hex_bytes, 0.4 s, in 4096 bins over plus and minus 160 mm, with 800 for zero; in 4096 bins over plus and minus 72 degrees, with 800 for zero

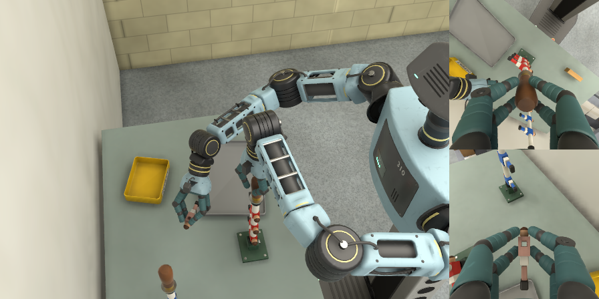R -112 1245 701, -22 77 -60, -94 0 34, 11, tips 18 -14 130, 19 14 131, -19 14 131, -19 -14 131. L 71 1054 688, -1 100 -1, 68 0 -73, 14, tips 20 14 130, 19 -15 131, -19 -15 130, -19 14 131. Base. Camera 1403, -1 80 60, 100 1 0

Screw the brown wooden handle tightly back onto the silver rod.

8057FA801800800800E5B8008008008008008008008008008008008007FA8097FD7FD80C391C9580F7E47F880080280480081E8008007F17FE800800800
